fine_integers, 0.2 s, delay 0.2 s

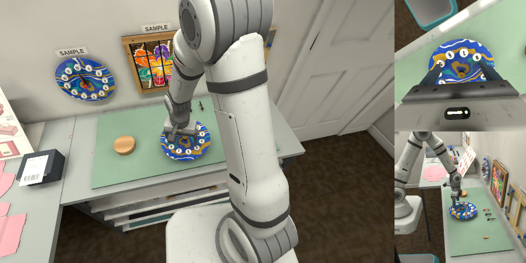R 437 150 97, 0 0 -100, 26 96 0, 96. Base. Head -7 53. Camera -3 141 747, 59 -7 -80, -12 -99 0
43705,14985,9685,-4188,-31132,-30,9633,0,0,0,-1185,9298

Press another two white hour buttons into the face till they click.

43468,14503,7163,-2598,-31298,-26,9633,-3,0,-1,-1174,9293
